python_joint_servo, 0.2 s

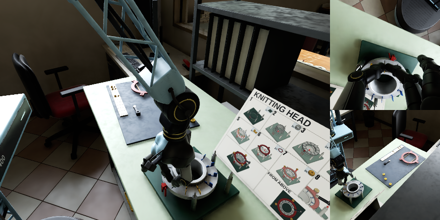R joints 36 36 26 118 -28 32 -110, 609 -146 108, 0 0 -100, -50 86 0, 0, tips 0 -10 175, 30 95 176, 0 9 177, -30 94 176. Torso joints 580. Base. Camera 476 -516 632, 23 79 -57, 96 -28 0
arm.servo_j([0.626, 0.620, 0.449, 2.062, -0.493, 0.566, -1.926])
arm.gripper.move(0.000)
arm.move_thumb(0.000, -0.010, 0.175)
arm.move_index(0.030, 0.095, 0.176)
arm.move_middle(0.000, 0.009, 0.177)
arm.move_ring(-0.030, 0.094, 0.176)
torso.move(0.580)
base.move(0.000, 0.000, 0.000)

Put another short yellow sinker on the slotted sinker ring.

arm.servo_j([0.622, 0.626, 0.443, 2.065, -0.499, 0.552, -1.920])
arm.move_thumb(0.000, -0.001, 0.170)
arm.move_middle(0.000, -0.007, 0.169)
arm.move_ring(-0.030, 0.095, 0.176)
